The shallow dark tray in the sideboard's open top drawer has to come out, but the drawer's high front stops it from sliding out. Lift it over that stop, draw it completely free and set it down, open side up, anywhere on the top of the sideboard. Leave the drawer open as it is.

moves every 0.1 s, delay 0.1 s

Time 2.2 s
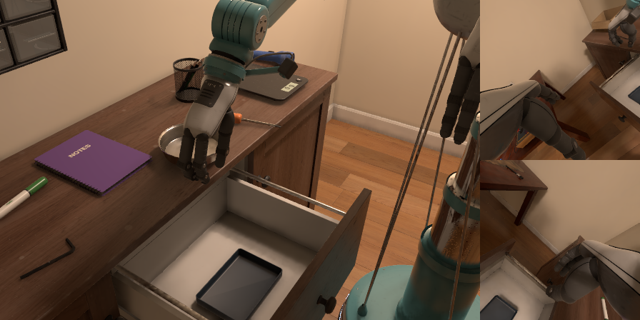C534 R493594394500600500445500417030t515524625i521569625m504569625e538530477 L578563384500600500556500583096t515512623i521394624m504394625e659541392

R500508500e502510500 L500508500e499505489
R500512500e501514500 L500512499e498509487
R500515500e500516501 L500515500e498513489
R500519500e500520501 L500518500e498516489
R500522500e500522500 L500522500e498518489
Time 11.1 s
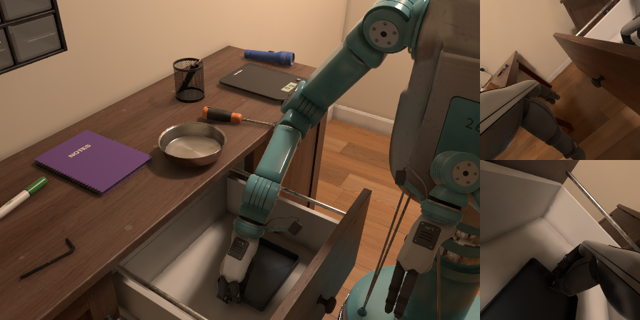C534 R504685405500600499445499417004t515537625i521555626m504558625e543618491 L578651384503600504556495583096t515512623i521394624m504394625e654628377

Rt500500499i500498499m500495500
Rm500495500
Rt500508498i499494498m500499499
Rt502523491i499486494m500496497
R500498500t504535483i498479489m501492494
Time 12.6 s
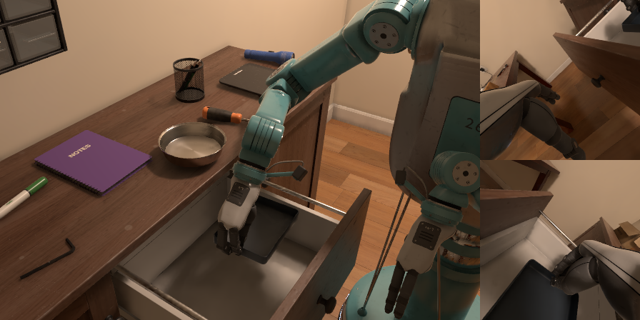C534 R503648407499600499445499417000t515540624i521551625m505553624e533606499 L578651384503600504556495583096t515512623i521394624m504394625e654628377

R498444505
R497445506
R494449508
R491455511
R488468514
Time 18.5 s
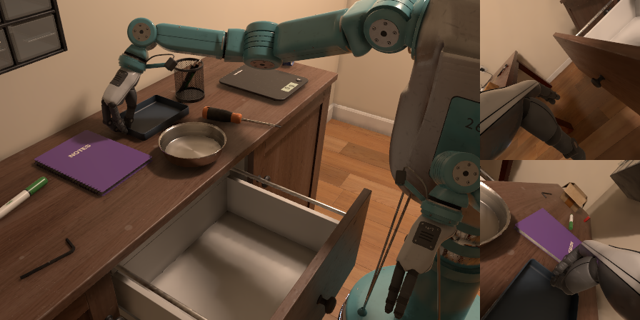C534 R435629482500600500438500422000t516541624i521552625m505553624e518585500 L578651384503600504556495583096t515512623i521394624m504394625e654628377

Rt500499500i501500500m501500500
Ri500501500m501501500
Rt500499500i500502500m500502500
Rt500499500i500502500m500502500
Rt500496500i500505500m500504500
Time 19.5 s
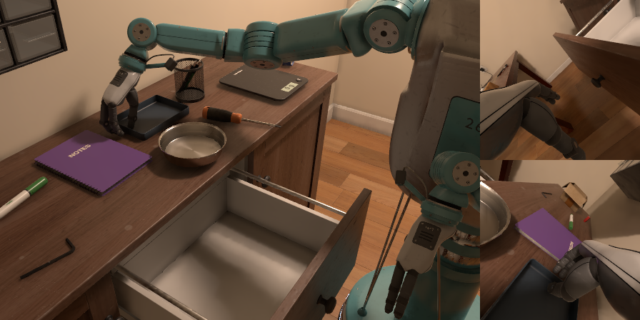C534 R435629482500600500438500422020t515529624i522564625m505564625e518585500 L578651384503600504556495583096t515512623i521394624m504394625e654628377

hold
R500493500
R500484500
R501474500
R502466500
R507460499
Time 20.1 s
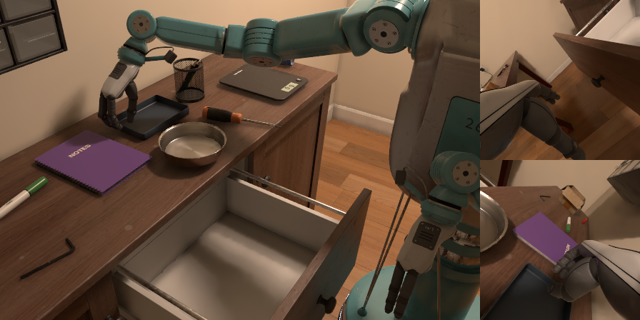C534 R435623482500600500438500422021t515529624i522565625m504565625e518583501 L578651384503600504556495583096t515512623i521394624m504394625e654628377

R513458498
R518463497500500500500
R519469497
R518476497
R515481497
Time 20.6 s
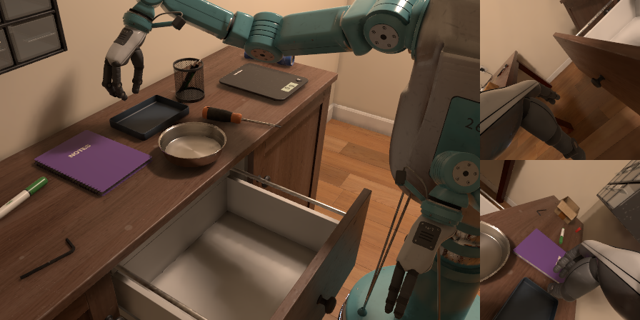C534 R442603481500600500438500422021t515529624i522565625m504565625e520582505 L578651384503600504556495583096t515512623i521394624m504394625e654628377

R509489499
R503496500
hold
hold
hold
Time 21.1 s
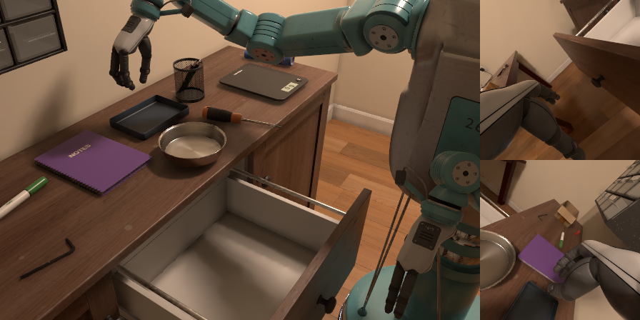C534 R446598481500600500438500422021t515529624i522565625m504565625e521582506 L578651384503600504556495583096t515512623i521394624m504394625e654628377

hold
hold
hold
hold
hold
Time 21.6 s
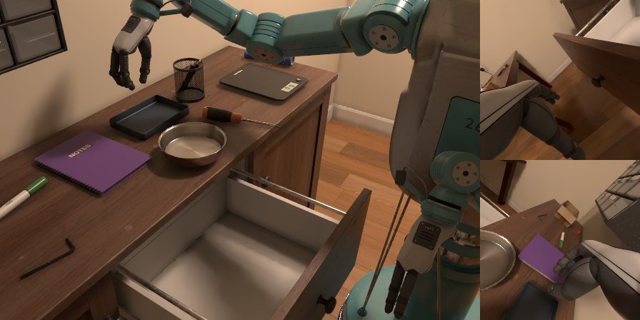C534 R446598481500600500438500422021t515529624i522565625m504565625e521582506 L578651384503600504556495583096t515512623i521394624m504394625e654628377

done
